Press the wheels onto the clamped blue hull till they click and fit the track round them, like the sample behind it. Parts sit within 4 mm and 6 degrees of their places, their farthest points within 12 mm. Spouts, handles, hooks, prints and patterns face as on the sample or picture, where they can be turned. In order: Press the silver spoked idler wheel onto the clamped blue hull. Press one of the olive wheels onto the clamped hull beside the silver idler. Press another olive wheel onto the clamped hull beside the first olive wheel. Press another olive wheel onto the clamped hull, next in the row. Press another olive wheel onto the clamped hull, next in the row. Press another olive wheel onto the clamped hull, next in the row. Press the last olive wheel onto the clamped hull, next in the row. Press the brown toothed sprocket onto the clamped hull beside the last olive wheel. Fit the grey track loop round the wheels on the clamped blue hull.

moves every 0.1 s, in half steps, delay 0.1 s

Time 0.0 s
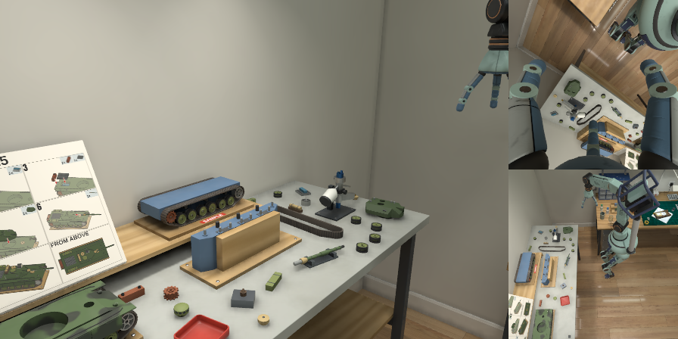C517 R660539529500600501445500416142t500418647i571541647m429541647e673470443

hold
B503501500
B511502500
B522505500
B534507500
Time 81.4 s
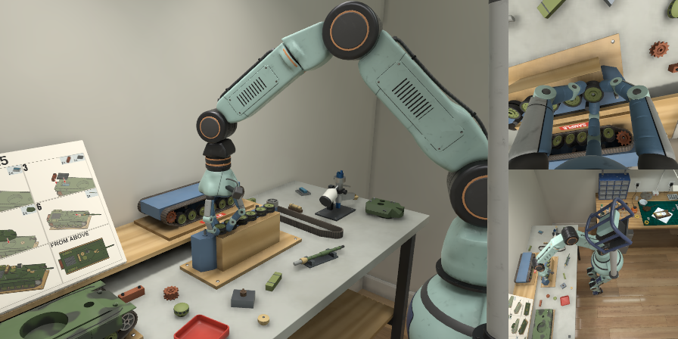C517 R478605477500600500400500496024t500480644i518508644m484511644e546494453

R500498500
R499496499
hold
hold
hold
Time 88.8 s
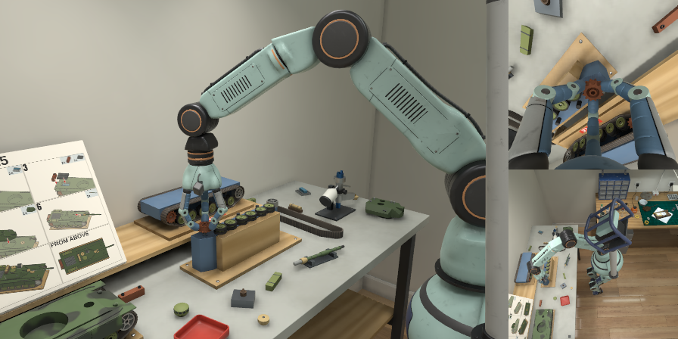C517 R469602474501600498411502546026t500478645i518511646m483510646e541498452

hold
hold
R500502500t500522489i472484481m528484481
R500504500t500532480i462478467m538478466
R500506500t500533479i461477465m539477464
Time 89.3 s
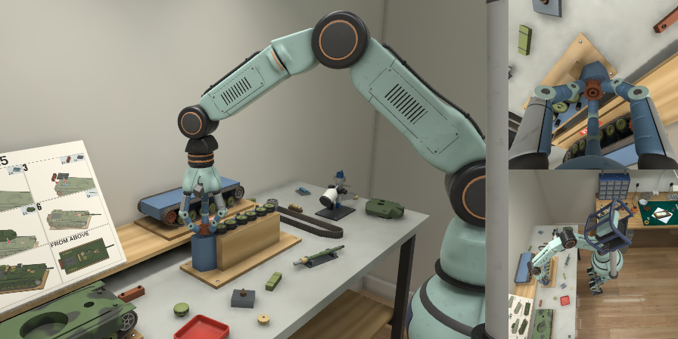C517 R469602474501600498411502546026t500478645i518511645m483510646e541498452

R500508500
R500516500t500533478i461477465
R500524500
R500532500
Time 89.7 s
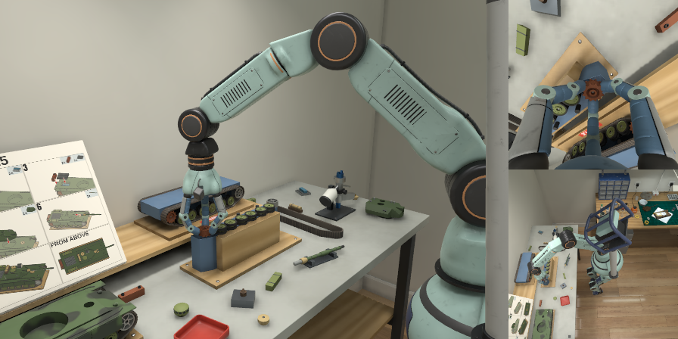C517 R469604474501600498411502546025t500479645i518510645m483509645e540499452

R500540500
R500540500
hold
R500526500
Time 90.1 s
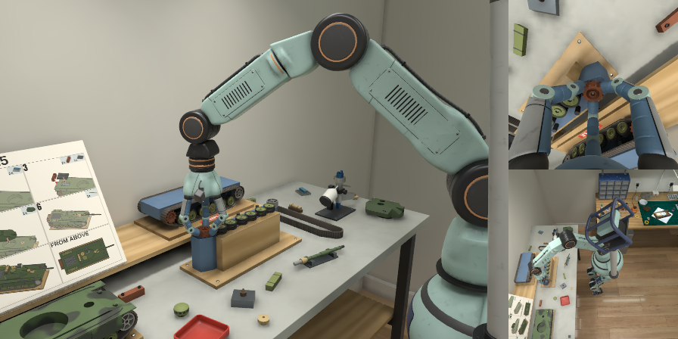C517 R469605474500600498411501546025t500479644i518510644m483509644e540499452

R500512500
R500502500
R500498500
R500496500
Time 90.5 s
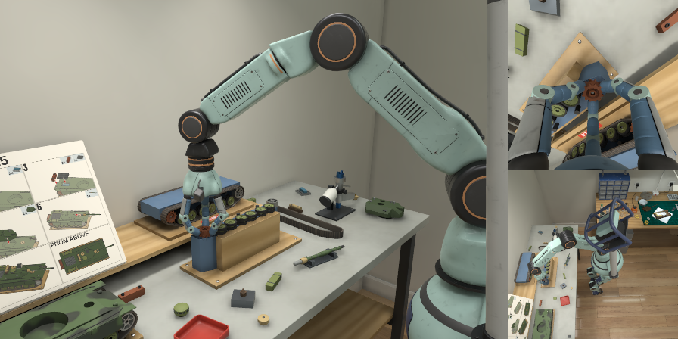C517 R469604474501600498411502546025t500479644i518510644m483509644e540499452

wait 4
Rt500518491i477487486m523487486
R500500500t500501500i499500500m501500500
Rt500498500i501501500m499501500
Rt500496500i503502500m497502500
hold
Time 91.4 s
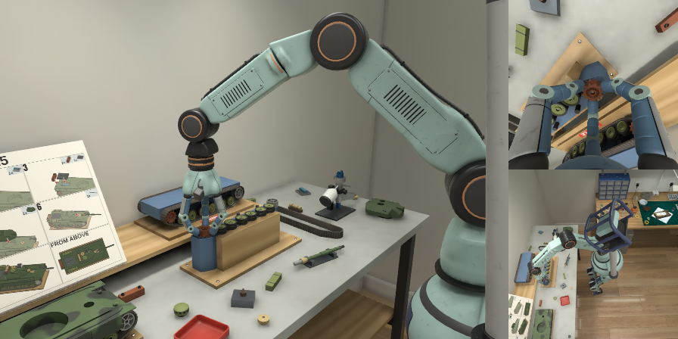C517 R468604474501600498411502546030t500476645i520511645m481510645e540499452

R501500499
R501498499t500501500i502501500m497502500
R500494500t500502502i499500502m501500502
R500474500t500506502
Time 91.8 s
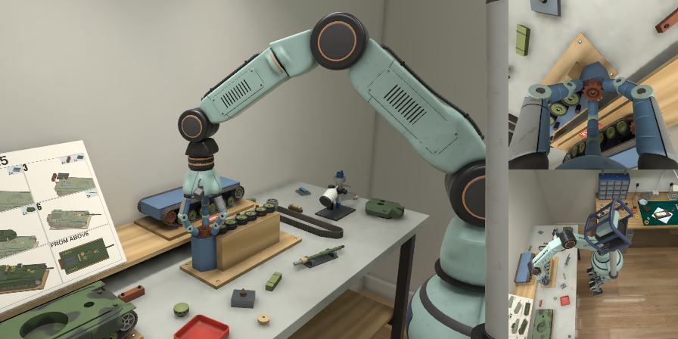C517 R469604474501600498411502546034t500474645i522512645m479511645e540499452

R503454503500502500500t500502501
R519458517500512500500t500504500i496498500m503498500
R539472535501524499500t500507497i490494496m510494496
R553488546501532499500t500502500i497498500m502499500
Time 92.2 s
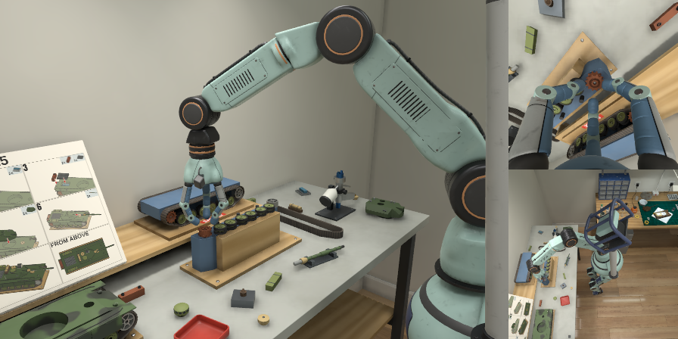C517 R472596476501600498414502551028t500478646i519511647m481511647e546494452

R561496552500534500500t500507498i491495496m509495496
R564500555500536500500t500498502i503502502m497502502
R563500554501536499500t500498501
R563500554501538499500m495503502
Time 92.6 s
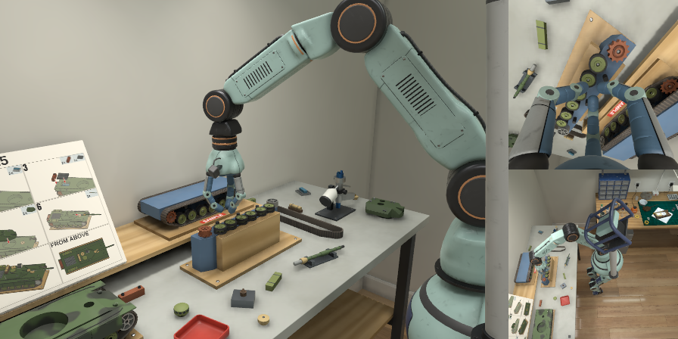C517 R484595488500600498430502572017t500483646i514508645m486508645e553490456

R561500555501538499500
R563500554501536499500
R563500554501536499500
R563500554501536499500
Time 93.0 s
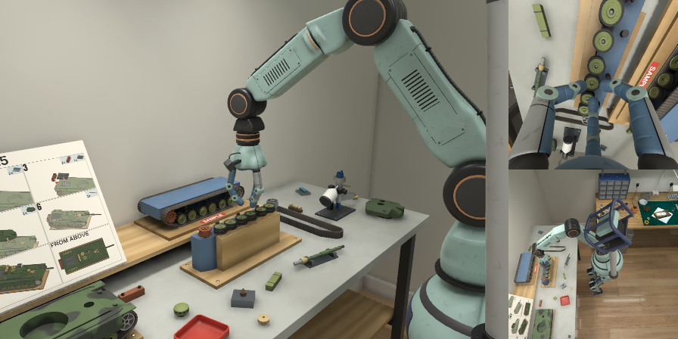C517 R498595500500600499453501588024t500480647i517510647m483510646e560487459

R561500555501536499500
R563500554501536499500
R563500554501536499500
R563500554501536499500
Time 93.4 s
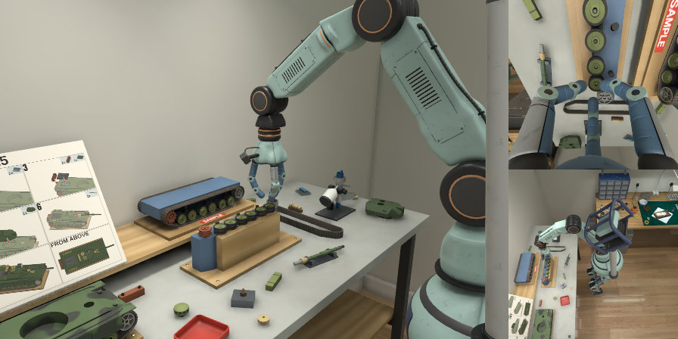C517 R510595511500600499476501597024t500480647i517510647m483510647e564486462

R563500554501536499500
R564500555500536500500
R563500554500536500500
R558502552501536499500
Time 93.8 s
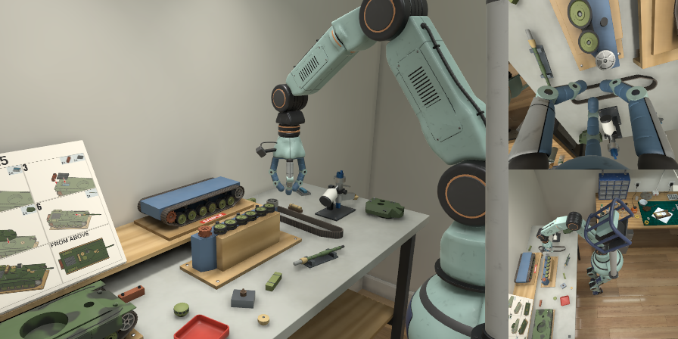C517 R524595523500600499503501600024t500480647i517510647m483510647e569485466

R556502549501536499500
R547504541501538499500
R538508533501538499500
R535516530501534499500
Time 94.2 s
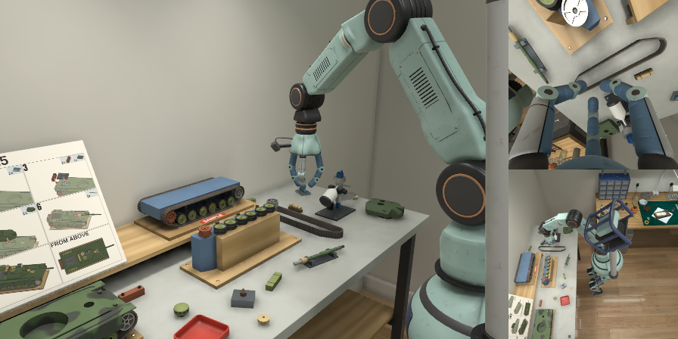C517 R537596535500600499535501594024t500480647i517510647m483510647e573486472

R536528532501534499500
R536554532501534499500
R535576530501534501500
R522582520501530501500
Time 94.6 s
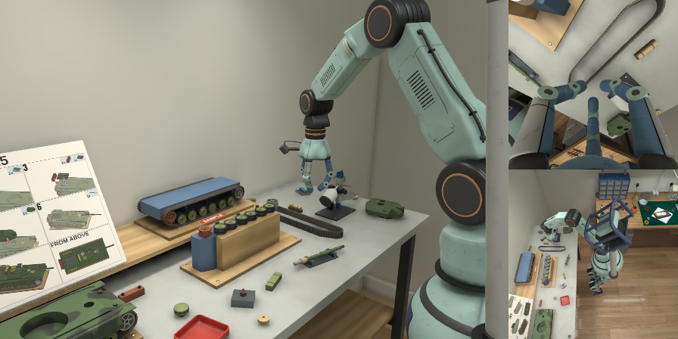C517 R543602541500600499555500583024t500480647i518510647m483510647e573489477

R510570507501526499500
R503544500501516499500
R499518499
R499506499501502501500
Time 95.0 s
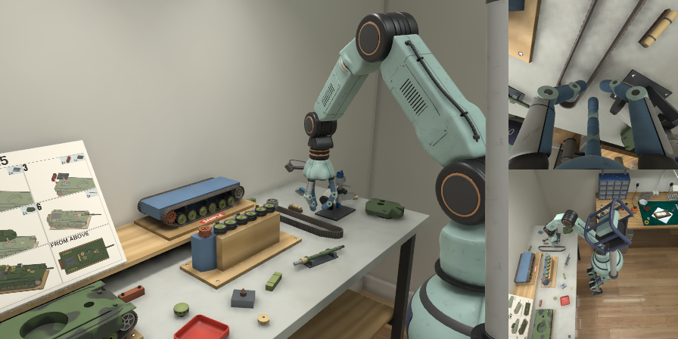C517 R547617544500600500570500571024t500480647i518510647m483510647e571496485

hold
R500502500
hold
hold
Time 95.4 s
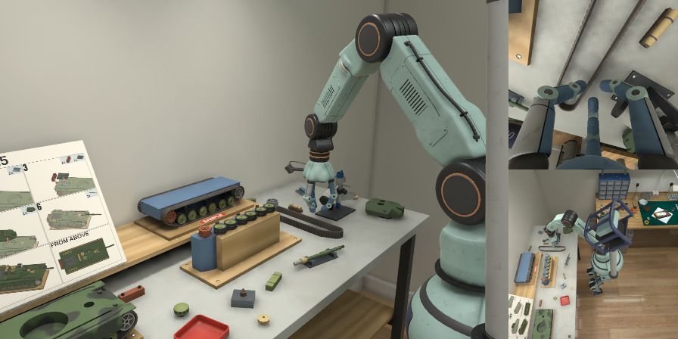C517 R546618544500600500571500571024t500480647i518510647m483510647e571496485

hold
R501522501
R501544501
R500550503
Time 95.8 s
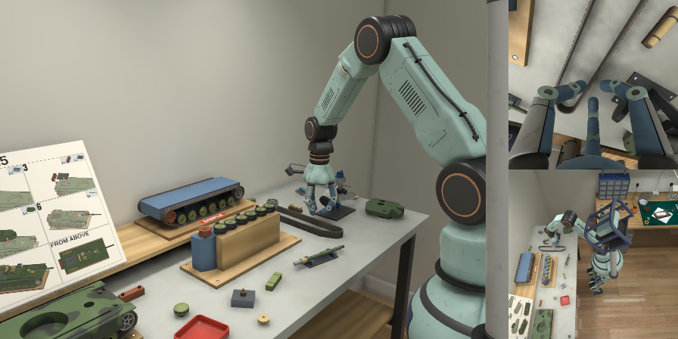C517 R547621544500600500570500571024t500480647i518510647m483510647e571497486

R500544503
R501526501
hold
R500500500
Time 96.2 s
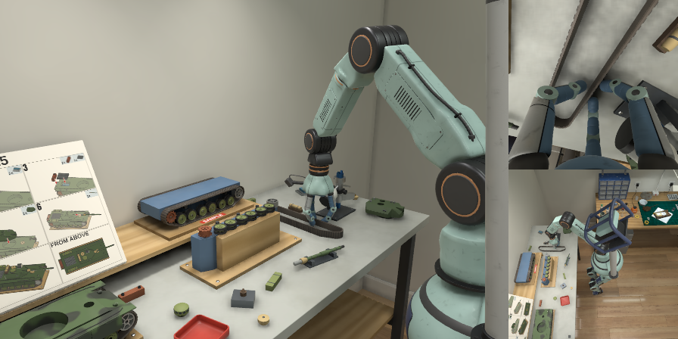C517 R547629544500600500570500571024t500480647i518510647m483510647e569502490

Rt500505500i495497500m504498500
hold
Rt500505500i495497500m504498500
Rt500505500i495497499m504497500
Rt500505500i495497500m504497500
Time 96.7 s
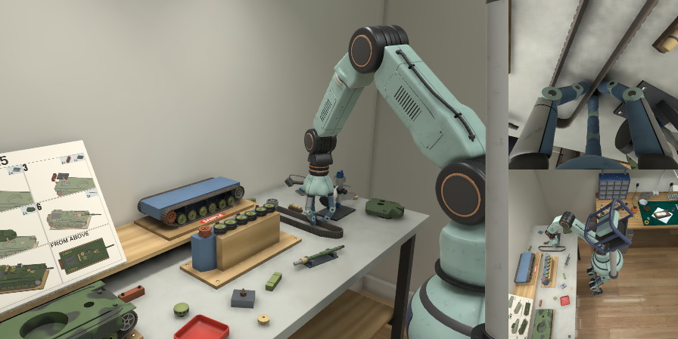C517 R547629544500600500570500571015t500485647i513507647m486508647e569502490

Rt500505500i495497500m504497500
Rt500505500i495497500m505498500
Rt500500499i499500500m505497500
Rt500499499i500500499m505497499
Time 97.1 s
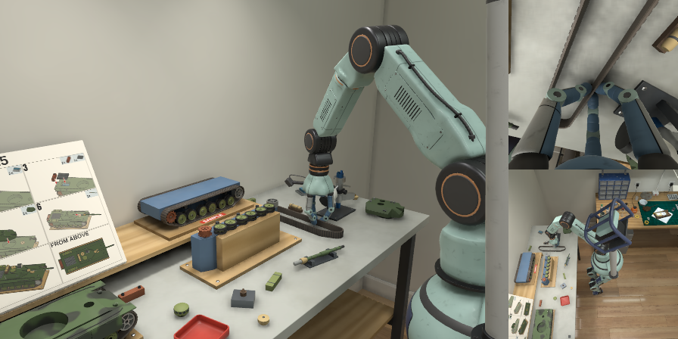C517 R547629544500600500570500571007t500489647i509506648m490506647e569502490

Rm506496499
Rt500515493i482489489m516490489
Rt500528483i468481473m529483473
Rt500536473i461477458m536478458
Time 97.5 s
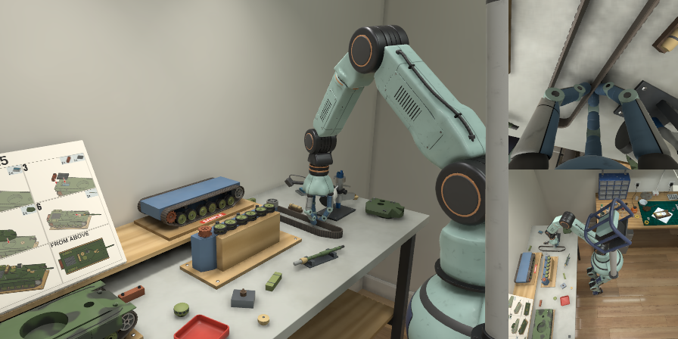C517 R547629544500600500570500571000t500489646i506504646m495504647e569502490

Rt500534474
Ri463478459
hold
hold
R500474500
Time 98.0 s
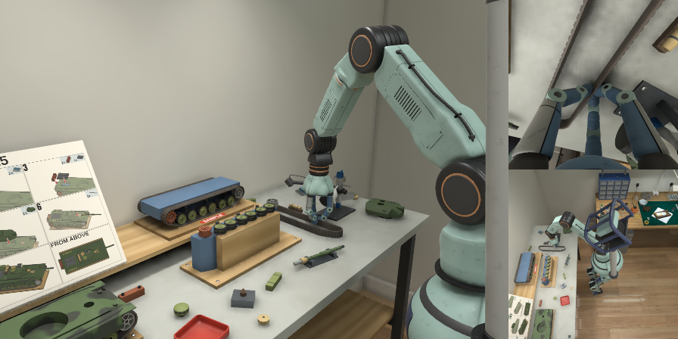C517 R547629544500600500570500571000t500491646i505504645m495504646e569502490

R500444500
R500416500
R499400499499500499500
R492394497
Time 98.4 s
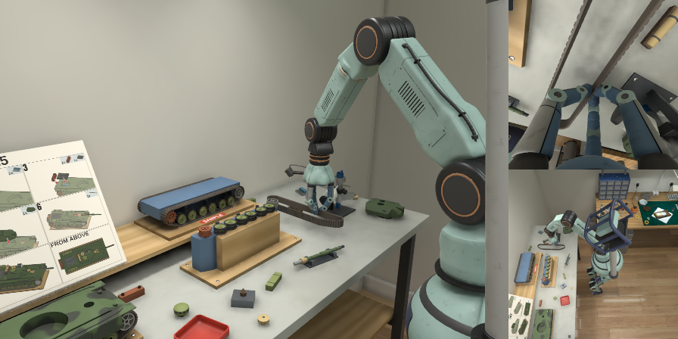C517 R547618544500600500570500571000t500491646i505504645m495504646e572496485

R483398491500498500500
R472416482500492500500
R464438477500484500500
R465462478499474499500
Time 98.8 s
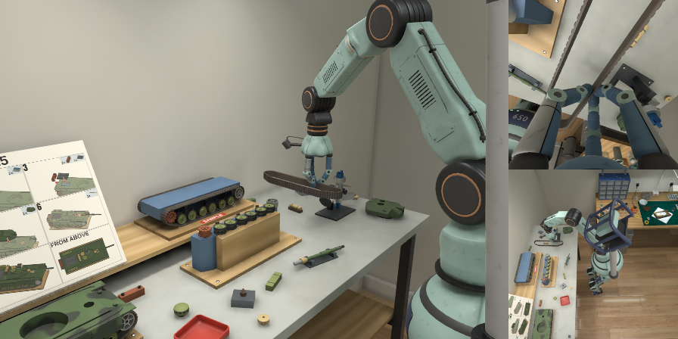C517 R543596542500600500568500573000t500491646i505504645m495504646e575488475

R468476481499466499500
R466484480499462501500
R464486477499462501500
R458490474500462500500
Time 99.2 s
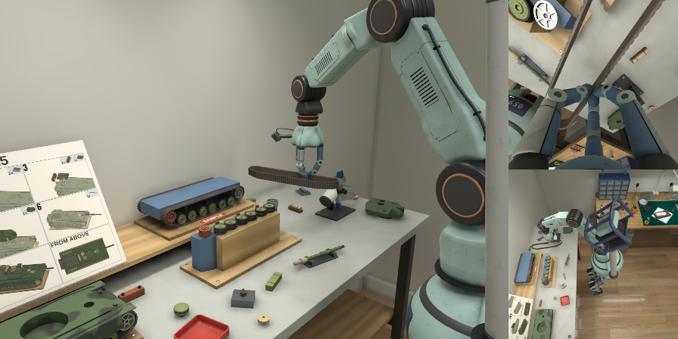C517 R535589536500600500546500589000t500491646i505504645m495504646e573485470

R452494471500462500500
R451494469499464501500
R451494469499462501500
R451494469499462501500
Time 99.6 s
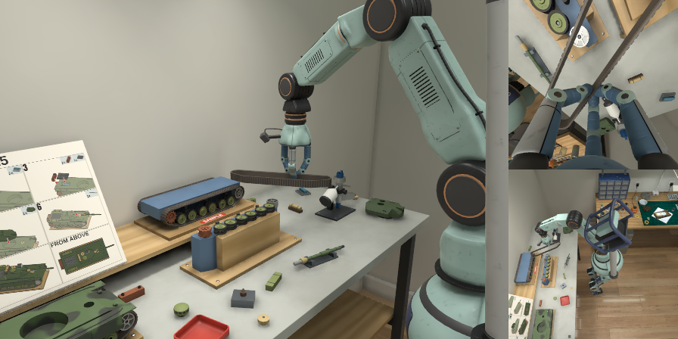C517 R526588531500600500523500597000t500491646i505504645m495504646e570485467

R453496468500462500500
R451496466500462500500
R450494468499464501500
R450494468499464501500
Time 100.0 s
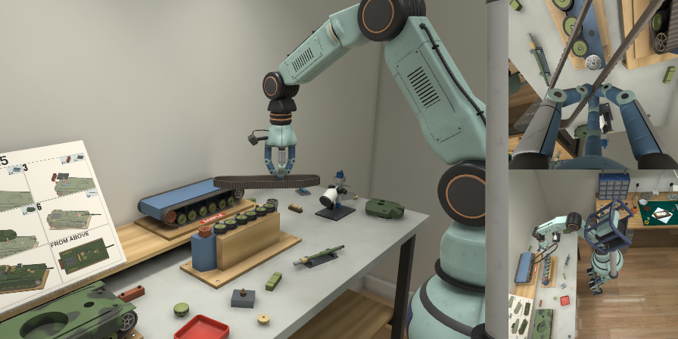C517 R514587522500600500490500600000t500491646i505504645m495504646e566486464

R450494468499462501500
R451494469500462500500
R452494471500462500500
R461498474500462503500
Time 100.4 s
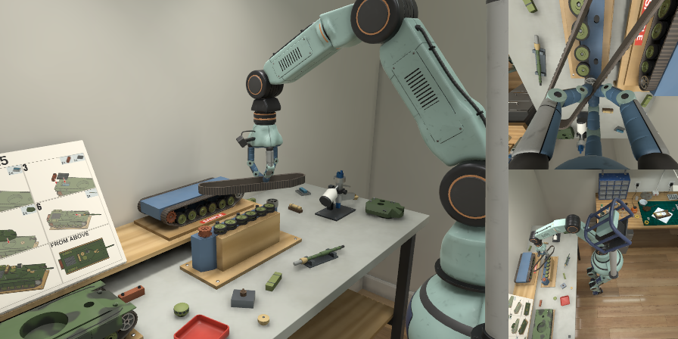C517 R503585515501600500463500593000t500491646i505504645m495504646e562487463

R468504478500462503500
R469516480499464501500
R466530480500464500500
R475542485500468500500
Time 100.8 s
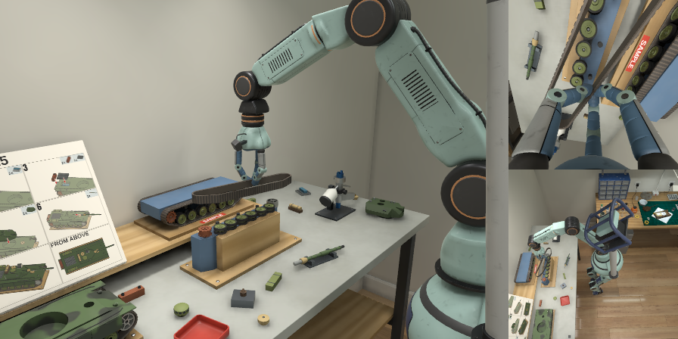C517 R495587510500600500438500578000t500491646i505504645m495504646e558489462

R487548493500474500500
R497532497499484501500
R500514500499492501500
R501504501
